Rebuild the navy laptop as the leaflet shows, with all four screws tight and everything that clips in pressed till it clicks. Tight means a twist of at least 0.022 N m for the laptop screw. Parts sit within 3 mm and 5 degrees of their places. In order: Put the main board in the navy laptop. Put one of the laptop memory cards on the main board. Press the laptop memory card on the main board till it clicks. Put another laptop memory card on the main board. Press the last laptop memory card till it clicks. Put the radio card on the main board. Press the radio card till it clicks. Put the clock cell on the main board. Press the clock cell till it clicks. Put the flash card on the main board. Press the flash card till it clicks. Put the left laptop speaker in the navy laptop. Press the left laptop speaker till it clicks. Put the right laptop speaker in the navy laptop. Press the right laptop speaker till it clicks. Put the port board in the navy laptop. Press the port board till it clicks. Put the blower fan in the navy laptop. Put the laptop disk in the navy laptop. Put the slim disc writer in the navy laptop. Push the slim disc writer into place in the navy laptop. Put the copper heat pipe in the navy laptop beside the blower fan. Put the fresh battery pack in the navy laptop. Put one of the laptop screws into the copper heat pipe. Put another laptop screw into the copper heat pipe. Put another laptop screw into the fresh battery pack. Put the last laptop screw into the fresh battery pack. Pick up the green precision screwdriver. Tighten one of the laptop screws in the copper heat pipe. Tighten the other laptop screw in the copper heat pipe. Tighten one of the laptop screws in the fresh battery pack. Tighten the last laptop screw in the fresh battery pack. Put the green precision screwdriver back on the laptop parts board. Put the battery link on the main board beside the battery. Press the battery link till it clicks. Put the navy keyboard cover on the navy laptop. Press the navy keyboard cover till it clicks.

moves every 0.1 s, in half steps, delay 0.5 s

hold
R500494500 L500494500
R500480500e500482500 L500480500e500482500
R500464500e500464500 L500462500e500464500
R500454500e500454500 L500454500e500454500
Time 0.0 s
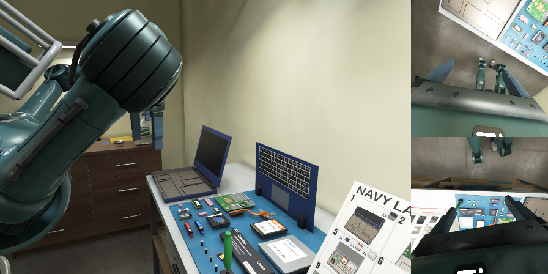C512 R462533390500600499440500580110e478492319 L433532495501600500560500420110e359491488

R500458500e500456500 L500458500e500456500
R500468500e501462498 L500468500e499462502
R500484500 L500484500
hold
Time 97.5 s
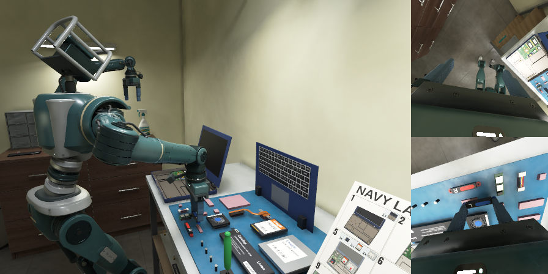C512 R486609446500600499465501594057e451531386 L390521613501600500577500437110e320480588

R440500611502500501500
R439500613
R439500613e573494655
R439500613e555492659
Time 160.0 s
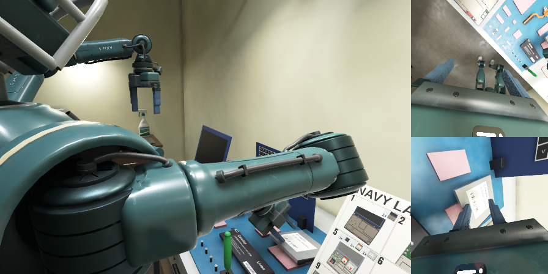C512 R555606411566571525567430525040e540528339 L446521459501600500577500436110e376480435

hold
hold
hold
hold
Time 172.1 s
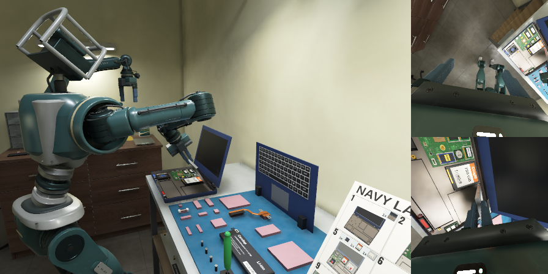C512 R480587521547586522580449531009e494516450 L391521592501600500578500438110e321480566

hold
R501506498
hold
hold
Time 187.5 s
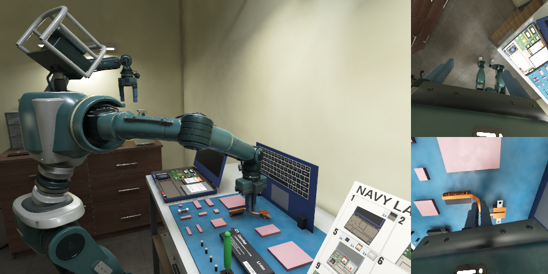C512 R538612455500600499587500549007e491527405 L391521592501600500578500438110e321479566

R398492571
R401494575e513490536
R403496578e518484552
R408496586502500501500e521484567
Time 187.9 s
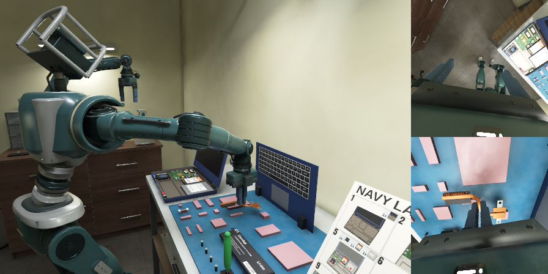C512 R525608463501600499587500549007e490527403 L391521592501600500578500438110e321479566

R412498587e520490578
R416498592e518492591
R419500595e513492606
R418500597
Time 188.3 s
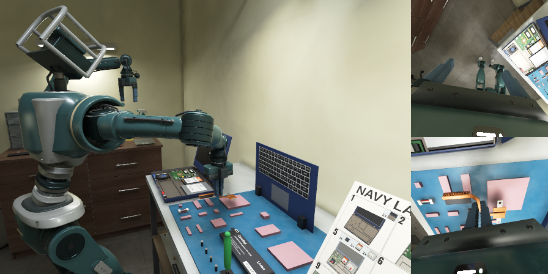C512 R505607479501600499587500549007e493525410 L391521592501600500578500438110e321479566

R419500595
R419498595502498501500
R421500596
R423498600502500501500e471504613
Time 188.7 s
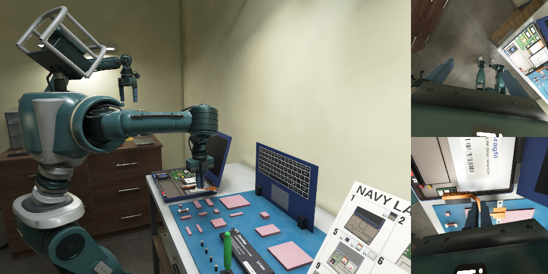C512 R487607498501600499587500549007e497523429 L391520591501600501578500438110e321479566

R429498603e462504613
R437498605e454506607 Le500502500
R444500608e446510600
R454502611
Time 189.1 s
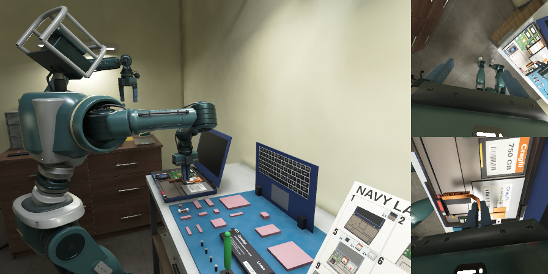C512 R470607518501600499587500550007e495524453 L391521592501600500578500438110e321479566

R460496612
R466500593
R475506570502500501500
R489516539
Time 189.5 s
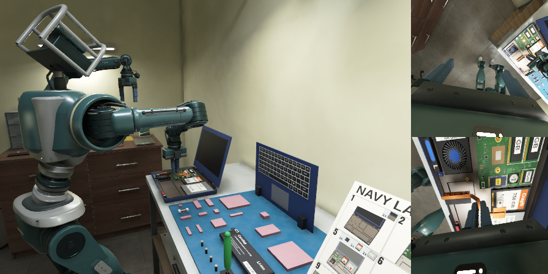C512 R457607540500600499587500549007e485525476 L391521592501600500578500438110e321480566

R497522514
R502516501
hold
hold
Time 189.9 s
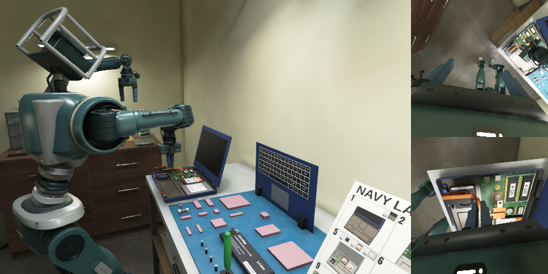C512 R449607560500600499587500550007e472529492 L391521592501600500578500438110e321480566

R500500500
hold
hold
hold
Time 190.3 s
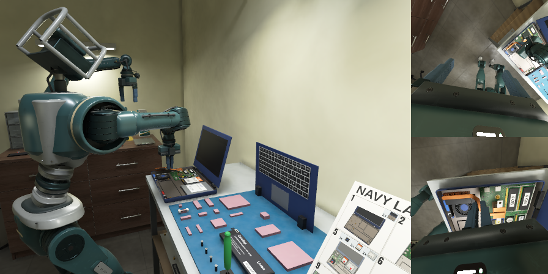C512 R449610561500600500587500550007e470532493 L391521592501600500578500438110e321480566

R502506501500498500500
R504512502500496500500
R504516502
R502516501
R499516502
R499516502
R500516500
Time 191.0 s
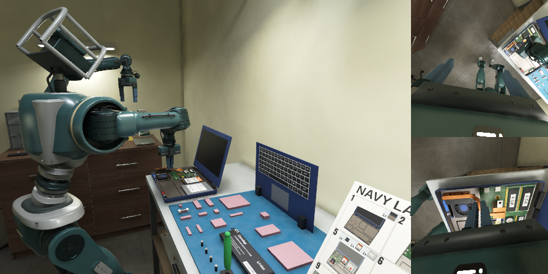C512 R449611562500600500586500551007e470533493 L391521592501600500578500438110e321480566

R500514500
hold
hold
hold
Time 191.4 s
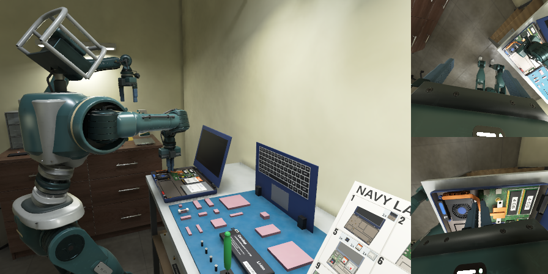C512 R449615562500600500586500551007e469535494 L391521592501600500578500438110e321480566

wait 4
R498502499
hold
R499502497
R499504497
hold
R498502499
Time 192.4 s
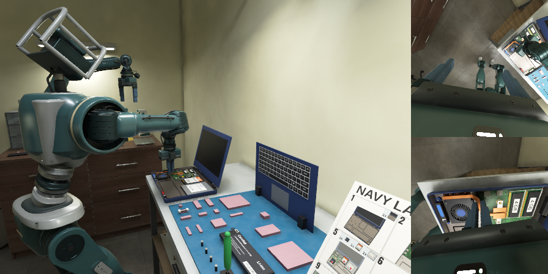C512 R449616562500600500586500551007e469536494 L391521592501600500578500438110e321480566

hold
R499502497
hold
hold
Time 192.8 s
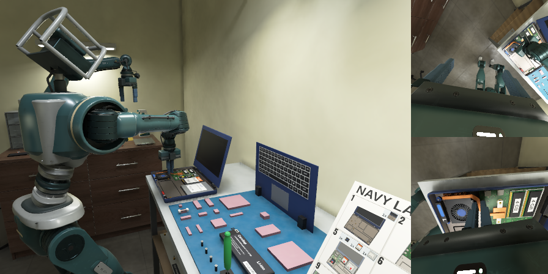C512 R449616562500600500586500551007e469536494 L391521592501600500578500438110e321480566

hold
hold
hold
hold
hold
R498502499498500499510
R498502499498500499506
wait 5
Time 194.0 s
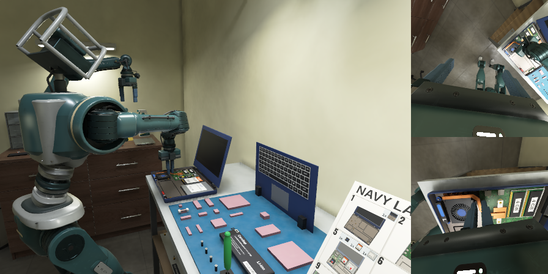C512 R449617561500600500586500551013e469536494 L391521592501600500578500438110e321480566

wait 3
R501484498
R503470495
R510468476
R522478453499502502500
R538482423502504501500
R548484399500504500500
R554484386500504500500
R555486384500504500540e561468394
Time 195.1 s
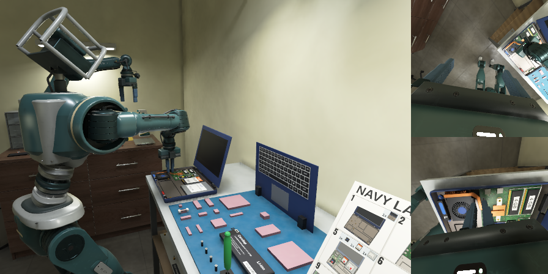C512 R449613560501600500586500551013e472533492 L391521592501600500578500438110e321480566

R555488384500504500540
R555490384497502501540
R556494383497502501540
R556496383498504499540
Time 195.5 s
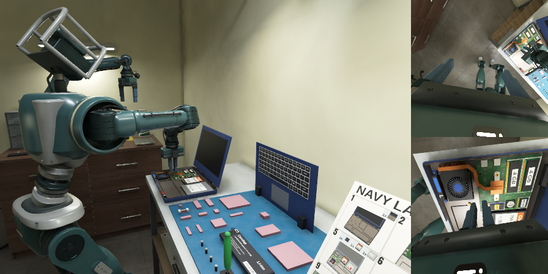C512 R457609543500600500587500549013e486527475 L391521592501600500578500438110e321480566

R556498383498504499538
R556500383498504499500
R556502383498504499500e490504367
R556500383e478504365
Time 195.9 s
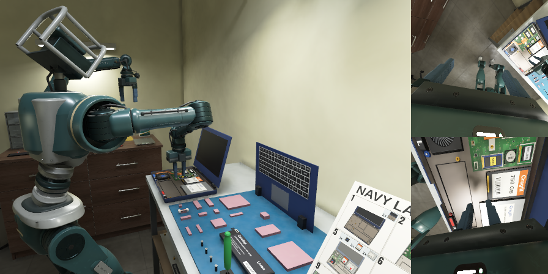C512 R469606519500600500588500547038e495523451 L391521592501600500578500438110e321479566

R556500383499504502500
R554500382
R555502380498504499500
R556500383498504499500
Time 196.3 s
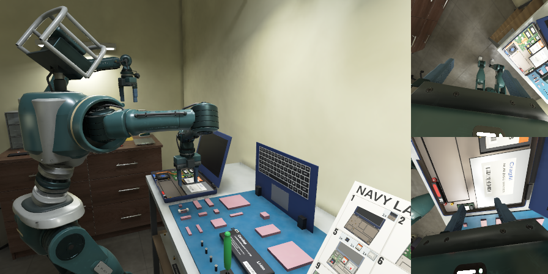C512 R480606494500600500590500544074e496524423 L391521592501600500578500438110e321479566

R556500383498506499500
R554500382e425528414
R555502380498504499500e429528429
R554500382498504499500e433526443
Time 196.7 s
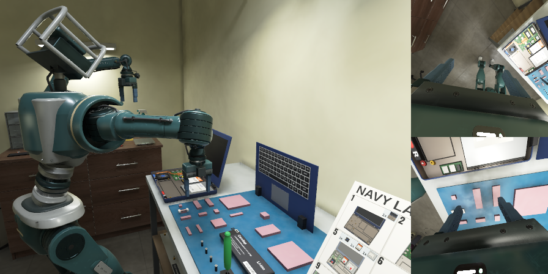C512 R491606470499600501590500543080e486528395 L391521592501600500578500438110e321479566

R554500382498504499500
R555500384500504500500
R556500383e463508476
R553500385498504499500e471508483
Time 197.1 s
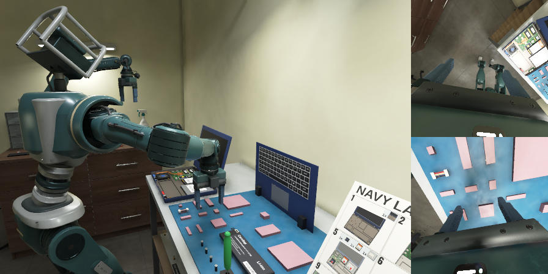C512 R503606446500600501592500540080e471534377 L391521592501600500578500438110e321479566

R544502401e484508492
R535504424498502499500
R522512457
R510518485
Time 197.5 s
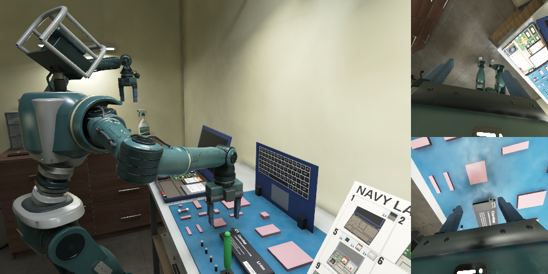C512 R514606421500600501593500537080e460536370 L391521592501600500578500438110e321479566

R503514499
R500506500
hold
hold
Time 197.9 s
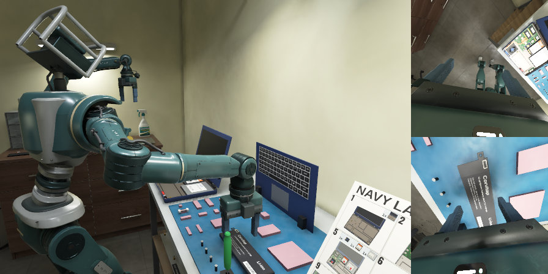C512 R523607402500600500594500535080e458537368 L391520592501600500578500438110e321479566

hold
hold
hold
hold
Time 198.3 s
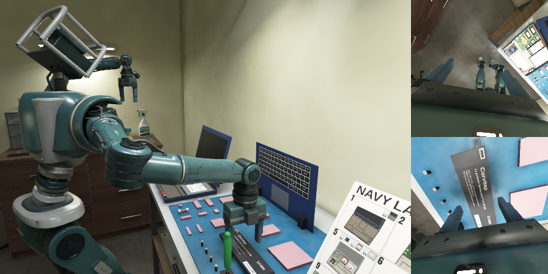C512 R523609401500600500594500535080e458537368 L391521592501600500578500438110e321479566

R501514503e502514501 Le504510497
R502526505e505512503
R502528505e507508504
R501522503e505500503
R500516500
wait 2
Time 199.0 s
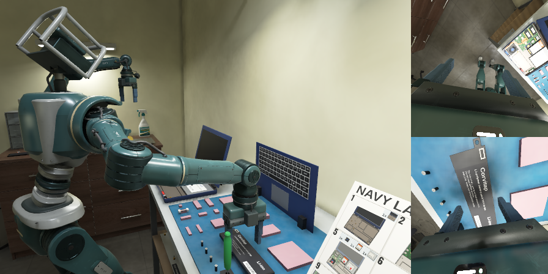C512 R524612402500600500594500535080e458539369 L391521592501600500578500438110e321480566

R500500500500500500468
hold
hold
hold
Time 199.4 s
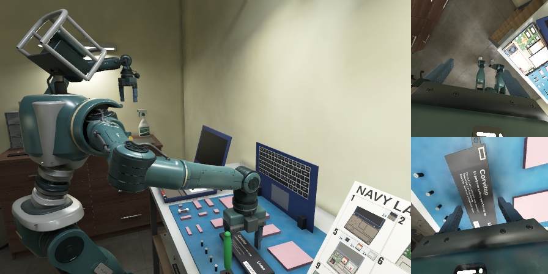C512 R524615402500600500594500535080e459539369 L391521592501600500578500438110e322481566

hold
hold
hold
hold
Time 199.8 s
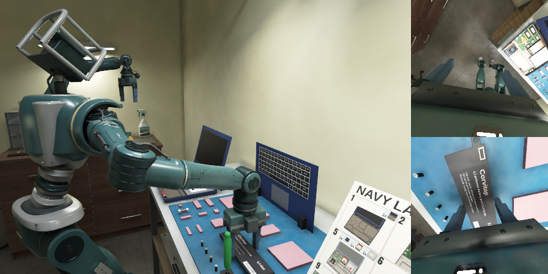C512 R524615402500600500594500535064e460539369 L391521592501600500578500438110e322481566

R500484500
R498470504
R486468522
R473474544
R455478574e496500498
R443480597e508504506
R438482607500498500500e517502511
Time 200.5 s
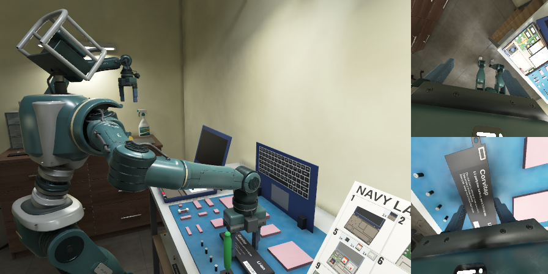C512 R524613402500600500594500535063e459538369 L391521592501600500578500438110e322481566

R436486611
R433490612
R433492612
R433494612
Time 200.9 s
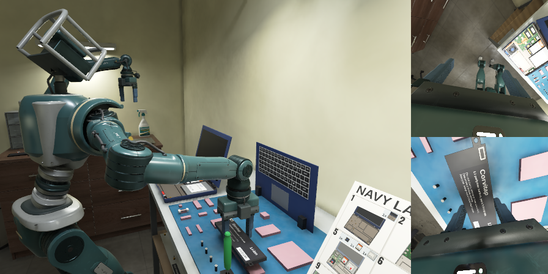C512 R517608413500600500594500535063e459538369 L391520592501600500578500438110e321480566

R433498612
R433500612502498501500
R433500612
R433498612e573474607
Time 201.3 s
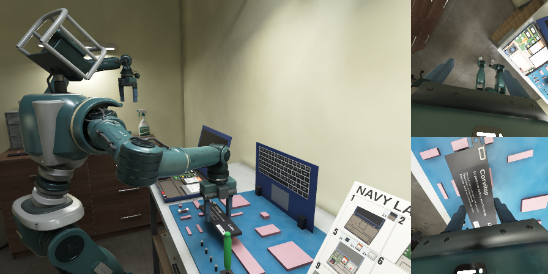C512 R503605436500600499593500536063e467536374 L391521592501600500578500438110e321480566

R433498612502500501500e567468623 Le500498500
R433502612e557468638
R434504610e544472642
R434508610502500501500
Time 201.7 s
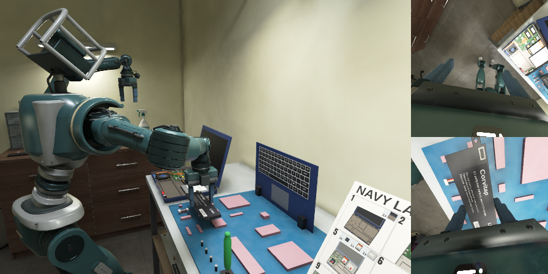C512 R489605459500600499593500537063e483531390 L391521592501600501578500438110e321480566

R434512610
R434516610
R435518608
R446518591502498501500e481510612
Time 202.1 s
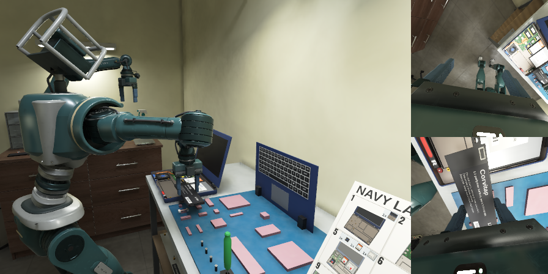C512 R475605482500600499593500537063e495525418 L391521592501600500578500438110e321480566

R460518569e480510582
R479520541e488510545
R492524516
R499516502
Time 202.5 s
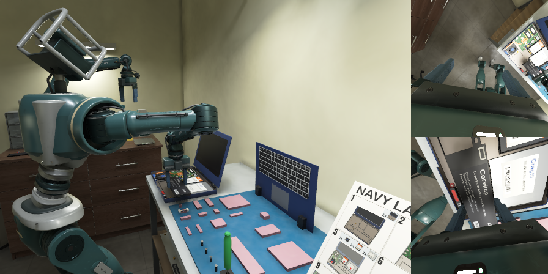C512 R462608505500600499593500537063e496525448 L391521592501600501578500438110e321480566

R500506500
hold
hold
hold
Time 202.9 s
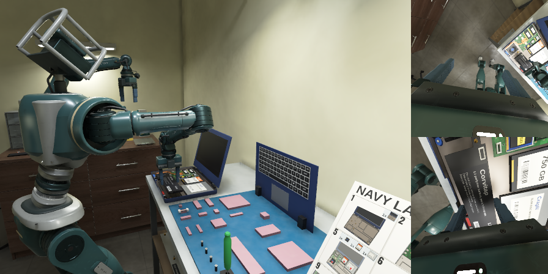C512 R454613517500600500593500538063e493528460 L391520592501600500578500438110e321480566

hold
hold
R499506497500502500500
R497512496
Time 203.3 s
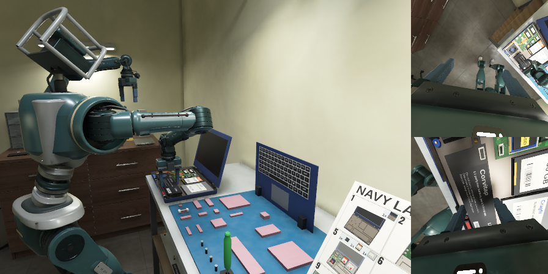C512 R454615517500600500593500538063e492528461 L391521592501600500578500438110e321480566

R496516498
R497514501
hold
hold
R501502498500500500500
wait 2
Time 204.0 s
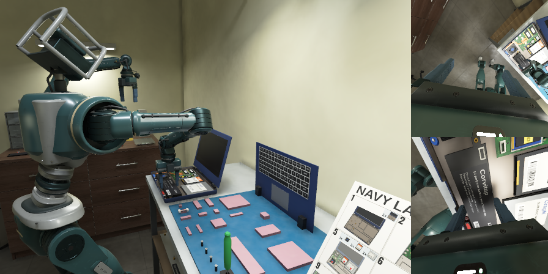C512 R454617517500600500593500537063e492530461 L391521592501600500578500438110e321480566

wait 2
R500502500500500500510
R500500500500500500504
hold
R502498501
R505498498
R506500497
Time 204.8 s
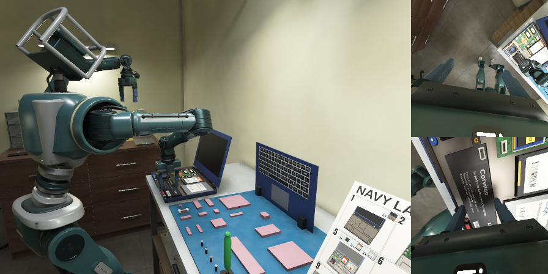C512 R454617517500600500593500537064e492530461 L391521592501600500578500438110e321480566

R506500497
R505500498
hold
hold
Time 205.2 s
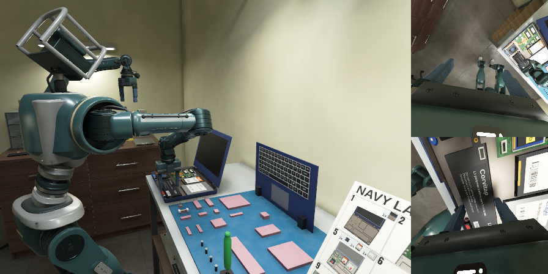C512 R454617517500600500593500537067e492530461 L391521592501600500578500438110e321480566

hold
R502500501
R498500504
R494500503
R491500504
R491500504
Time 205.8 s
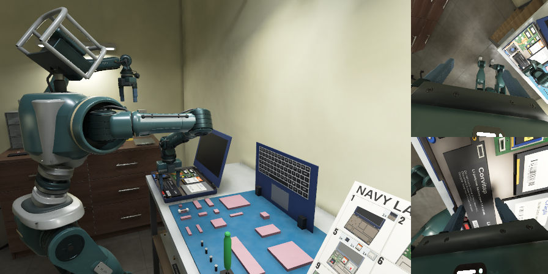C512 R455617517500600500593500537068e493530460 L391521592501600500578500438110e321480566

R494500503
R495500502
hold
hold
hold
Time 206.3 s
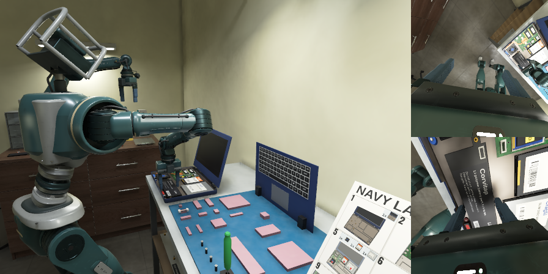C512 R454617517500600500593500537067e492530462 L391521592501600500578500438110e321480566

R500500500
R504500497
R506500497
R507500495
R508500497
R508500497
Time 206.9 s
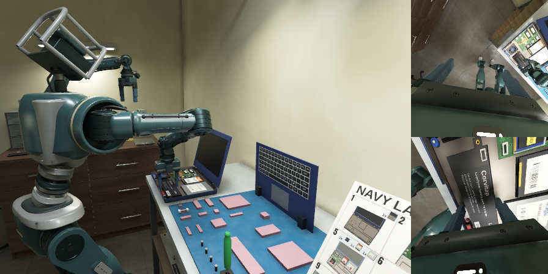C512 R453617518500600500593500537068e492530462 L391521592501600500578500438110e321480566

R505500498
hold
R503500499500500500505
R499500502
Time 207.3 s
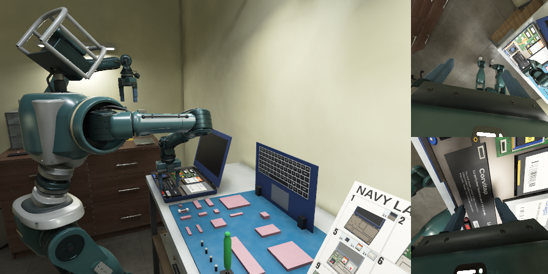C512 R454617517500600500593500537067e492530460 L391521592501600500578500438110e321480566

R495500504
R494500503
hold
hold
hold
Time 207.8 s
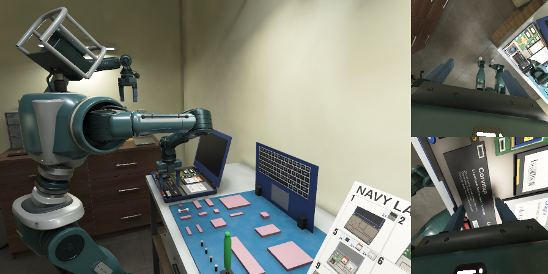C512 R455617517500600500593500537072e493530460 L391521592501600500578500438110e321480566

hold
hold
hold
R501488498
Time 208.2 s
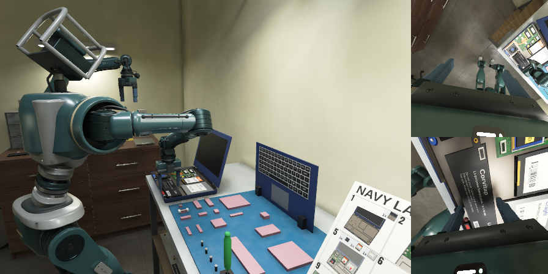C512 R454617517500600500593500537073e492530461 L391521592501600500578500438110e321480566

R502476492500502500500
R511472470500506500500
R524476440500514500500
R537476411500520500500e519478402
R543476391500524500460e516480378 Le501504498
R545478383498526499460
R548482381498528499460
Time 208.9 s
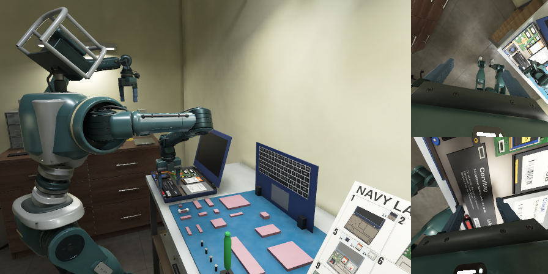C512 R455614515500600500594500535073e494528457 L391521592501600500578500438110e321480566

R547494378498526499461
R546498380500526500500
R547500378500528500500
R547500378498528499500
